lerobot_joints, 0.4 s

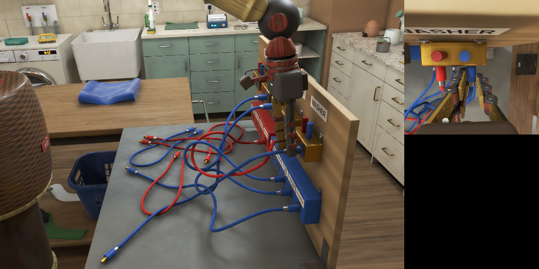R joints 18 63 7 48 -2 54 -19, 833 -264 266, 12 -7 -99, 4 -100 7, 16. Torso joints 478. Base. Camera 594 -994 664, 5 90 -44, 100 -8 -4
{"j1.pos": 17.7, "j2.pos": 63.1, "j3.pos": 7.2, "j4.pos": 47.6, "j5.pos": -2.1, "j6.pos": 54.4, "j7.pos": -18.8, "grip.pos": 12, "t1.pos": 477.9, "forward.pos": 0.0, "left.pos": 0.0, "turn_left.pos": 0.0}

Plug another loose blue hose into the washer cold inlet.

{"j1.pos": 22.1, "j2.pos": 70.4, "j3.pos": 3.1, "j4.pos": 39.0, "j5.pos": 14.2, "j6.pos": 63.2, "j7.pos": -29.8, "grip.pos": 0, "t1.pos": 477.8, "forward.pos": 0.3, "left.pos": 0.1, "turn_left.pos": 0.1}
